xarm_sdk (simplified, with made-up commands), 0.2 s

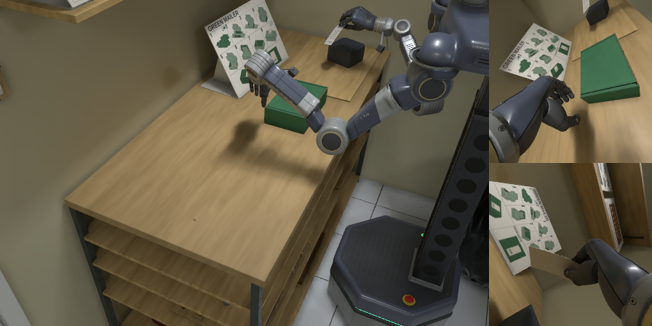R 468 -404 1032, 80 -36 -48, 60 39 70, 0, tips 15 41 124, 17 51 125, 4 49 125, -12 47 122, -28 49 109. L 572 143 959, 4 -9 -99, -36 93 -10, 37, tips 15 -21 124, 21 -73 125, 4 -73 125, -12 -74 122, -28 -75 109. Base. Camera 68 1361 1762, 33 -70 -64, -90 -43 0
right.set_servo_cartesian([468.0, -403.7, 1031.6, 124.4, 31.7, 85.7])
right.set_gripper_position(0)
right.move_thumb(14.9, 40.7, 123.9)
right.move_index(16.7, 50.8, 125.3)
right.move_middle(4.1, 49.4, 124.9)
right.move_ring(-12.1, 46.7, 121.9)
right.move_little(-27.8, 49.4, 109.0)
left.set_servo_cartesian([572.4, 143.2, 958.8, -174.2, 0.1, -159.0])
left.set_gripper_position(328)
left.move_thumb(14.9, -21.0, 124.2)
left.move_index(21.1, -73.1, 125.3)
left.move_middle(3.9, -73.0, 125.5)
left.move_ring(-12.3, -73.7, 121.8)
left.move_little(-28.0, -75.3, 109.3)
base.move(0.0, 0.0, 0.0)

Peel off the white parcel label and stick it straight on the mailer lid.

right.set_servo_cartesian([474.1, -361.1, 1032.6, 126.5, 30.9, 80.4])
right.move_thumb(16.4, 61.7, 114.9)
right.move_index(19.8, 35.0, 118.5)
right.move_middle(4.6, 43.8, 122.0)
right.move_ring(-12.1, 47.3, 121.8)
right.move_little(-27.7, 49.4, 109.0)
left.set_servo_cartesian([572.2, 143.3, 958.8, -174.1, 0.2, -159.0])
left.set_gripper_position(332)
left.move_thumb(14.9, -20.4, 125.0)
left.move_index(21.0, -72.9, 125.5)
left.move_middle(3.9, -73.2, 125.6)
left.move_ring(-12.3, -73.8, 121.8)
left.move_little(-27.9, -75.5, 109.3)
base.move(-0.1, 0.2, 0.0)
